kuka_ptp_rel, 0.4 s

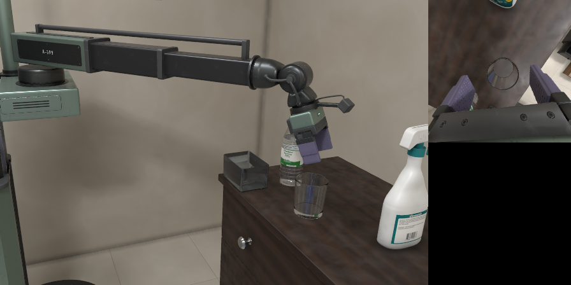R joints 51 227 227 0 -67 1, 626 -723 165, 23 -30 -92, -79 -61 0, 94. Torso joints 814. Base. Camera 28 -1470 504, 38 86 -33, 92 -39 3

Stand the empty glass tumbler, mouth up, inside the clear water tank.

SET_torso({t1 -36.2})
